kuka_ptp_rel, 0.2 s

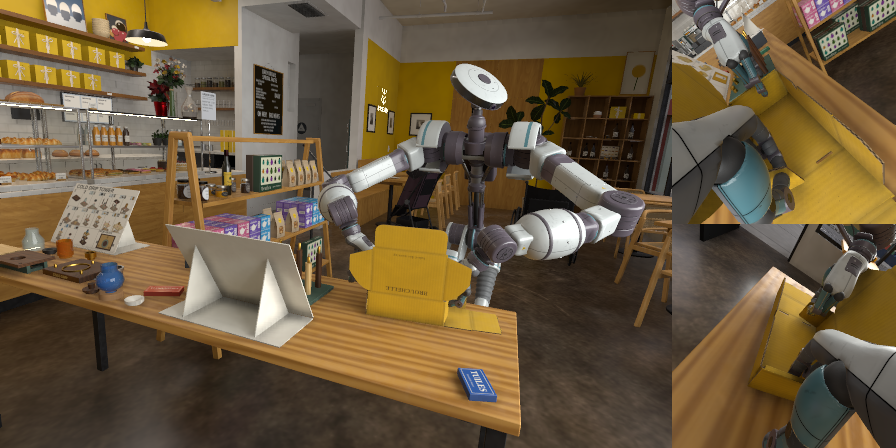R joints 80 40 -63 83 89 -75 -59, 739 -172 68, 0 -14 -99, -5 99 -14, 48, tips 21 12 153, 21 106 154, 8 54 93. L joints 86 42 -79 89 96 -53 -45, 718 103 44, -1 0 -100, -16 99 0, 0, tips 25 -48 133, 28 -67 134, 9 -56 78. Torso joints 473. Base. Camera 1881 375 530, -84 -49 -21, -51 86 4

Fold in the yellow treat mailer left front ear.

R: PTP_REL {A1 -0.69, A2 -0.35, A3 -0.07, A4 -0.82, A5 -0.34, A6 0.58, A7 -0.74}
R: GRIP(47.4)
L: PTP_REL {A1 -0.01, A2 -0.10, A3 0.01, A4 -0.19, A5 0.07, A6 -0.05, A7 -0.11}
